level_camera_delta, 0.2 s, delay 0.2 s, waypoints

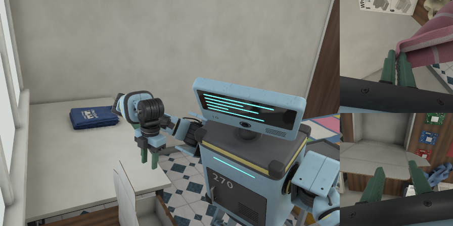R -42 564 826, 1 100 -1, 73 -1 -68, 42. L 197 647 277, -43 57 -70, 61 76 23, 5. Base. Camera 1769, 2 40 91, 100 -6 0

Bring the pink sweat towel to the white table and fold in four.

R500500500500499501500 L503432505494506488501 B500500500
